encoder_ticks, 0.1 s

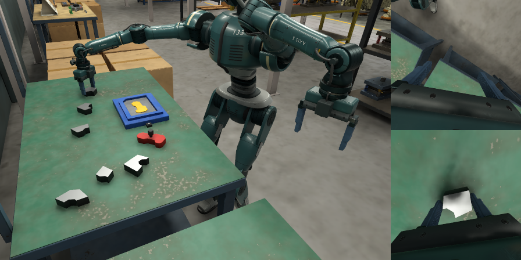R joints 77 61 -88 42 -88 79 -132, 482 -611 27, -1 -2 -100, -92 -39 2, 65. L joints 121 1 105 85 57 80 101, 394 541 234, 0 0 -100, 0 100 0, 110. Torso joints 415. Base. Camera 1063 714 632, -62 -58 -54, -69 72 1
2921,2744,1049,2529,1043,2949,545,65,3423,2058,3239,3011,2700,2957,3203,110,415,0,0,2048

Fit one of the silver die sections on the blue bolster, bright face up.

2970,2755,985,2550,1072,2950,555,56,3427,2059,3236,3009,2698,2961,3202,110,412,0,0,2048
